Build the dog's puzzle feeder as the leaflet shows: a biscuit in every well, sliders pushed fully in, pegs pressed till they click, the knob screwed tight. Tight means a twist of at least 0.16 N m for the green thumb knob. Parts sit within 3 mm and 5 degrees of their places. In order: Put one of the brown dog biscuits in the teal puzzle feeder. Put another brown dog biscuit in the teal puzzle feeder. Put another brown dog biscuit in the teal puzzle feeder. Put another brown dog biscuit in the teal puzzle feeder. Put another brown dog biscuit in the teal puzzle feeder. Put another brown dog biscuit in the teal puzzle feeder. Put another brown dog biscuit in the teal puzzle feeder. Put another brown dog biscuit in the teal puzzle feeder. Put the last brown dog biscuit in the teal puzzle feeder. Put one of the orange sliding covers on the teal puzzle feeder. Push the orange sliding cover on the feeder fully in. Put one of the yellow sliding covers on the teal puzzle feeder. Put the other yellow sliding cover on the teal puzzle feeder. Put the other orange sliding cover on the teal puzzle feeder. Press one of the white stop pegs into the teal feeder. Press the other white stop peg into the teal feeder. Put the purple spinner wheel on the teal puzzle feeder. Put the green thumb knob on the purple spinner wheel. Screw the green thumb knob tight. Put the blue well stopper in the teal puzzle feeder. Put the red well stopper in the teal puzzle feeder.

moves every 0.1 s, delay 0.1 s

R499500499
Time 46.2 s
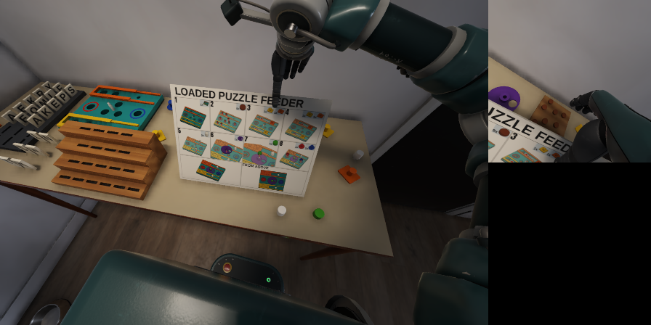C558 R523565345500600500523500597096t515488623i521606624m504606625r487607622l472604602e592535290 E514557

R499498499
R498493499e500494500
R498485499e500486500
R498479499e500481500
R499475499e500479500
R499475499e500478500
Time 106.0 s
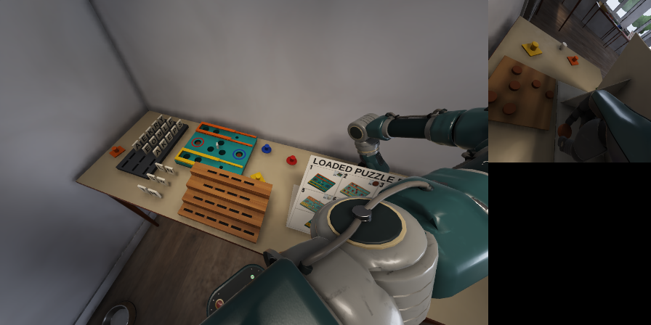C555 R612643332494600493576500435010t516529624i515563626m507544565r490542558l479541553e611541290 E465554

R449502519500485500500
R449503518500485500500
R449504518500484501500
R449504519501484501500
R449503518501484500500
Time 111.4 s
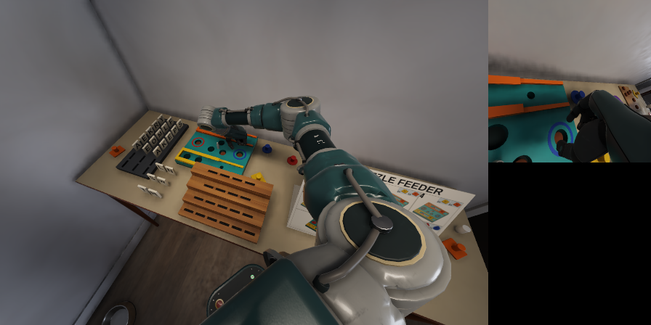C555 R497651379504600493590500545020t515522624i515571626m506543574r490541565l479539559e539574335 E465554

R551495482499507500500
R551495481499510500500
R551496480500511500500e543491488
R551496479500512500500e540488487
R551495478499513500500
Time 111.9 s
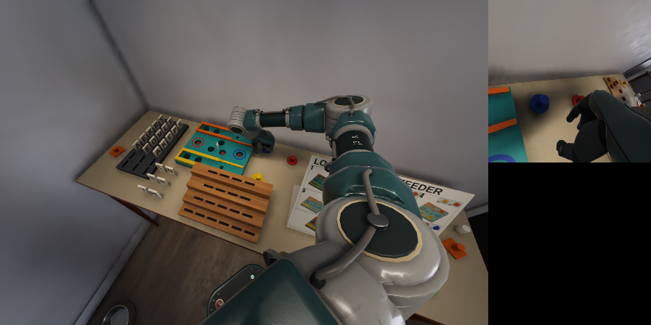C555 R525649370502600492595501530020t515522624i515571626m506543574r490541566l479539559e565570331 E466554

R551496478499513499500
R550496478500513499500
R550496478500514500500
R550497477499514500500
R550497478500513500500
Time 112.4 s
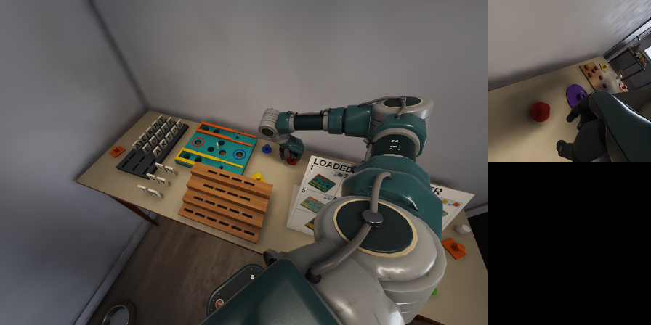C555 R552647359500600492600500504020t515522624i515571626m506543574r490541566l479539559e586563321 E466554

R550497478500512500500
R551497477499512500500
R551497478498511500500
R550498478498510500500
R550499478498508500500
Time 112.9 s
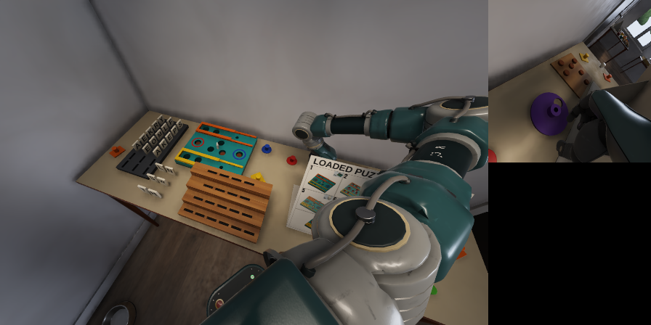C555 R577646348498600490599501484020t515522624i515571626m506543574r490541566l479539559e601554307 E466554

R551499477497507500500
R551500477497507500500e514486477
R550501477497507501500
R550502478497507501500
R551503477497508500500
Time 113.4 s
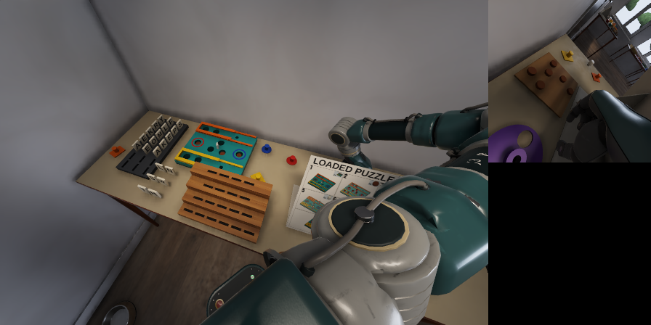C555 R607647336494599485595501469020t515522624i515571626m506543574r490541566l479539559e609545294 E466554

R550504478498508501500
R549504478498507501500
R547505478497506501500
R542505480497506501500e501502498
R530506486498504500500e500507503
